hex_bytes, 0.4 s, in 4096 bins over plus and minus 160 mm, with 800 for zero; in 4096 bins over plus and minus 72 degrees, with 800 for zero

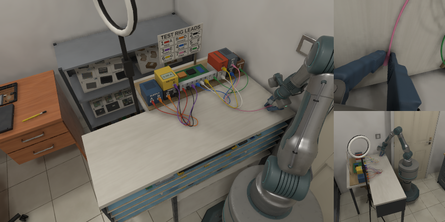R 515 861 816, -8 93 36, -25 -37 89, 11. Base. Camera 873, -4 73 68, 100 6 0

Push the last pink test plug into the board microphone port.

7FD80F7E0800800800EFF800800800
